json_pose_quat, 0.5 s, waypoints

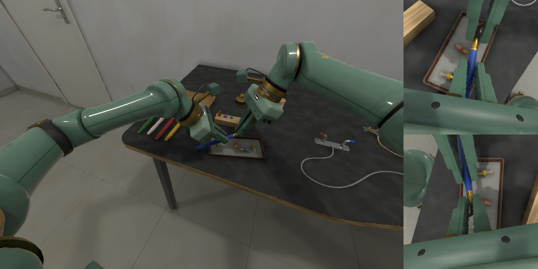R 590 95 91, -25 35 -90, 82 58 0, 9. L 562 135 69, 41 -57 -71, -82 -57 -1, 13. Camera 226 37 414, 64 32 -70, 45 -89 0
{"right": {"position": [0.590, 0.095, 0.091], "rotation": [0.197, -0.449, -0.866, -0.099], "gripper": 0.009}, "left": {"position": [0.562, 0.135, 0.069], "rotation": [0.172, 0.818, -0.431, 0.339], "gripper": 0.013}}

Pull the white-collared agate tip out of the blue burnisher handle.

{"right": {"position": [0.599, 0.083, 0.096], "rotation": [0.195, -0.449, -0.866, -0.100], "gripper": 0.000}, "left": {"position": [0.562, 0.136, 0.069], "rotation": [0.171, 0.819, -0.431, 0.338], "gripper": 0.000}}
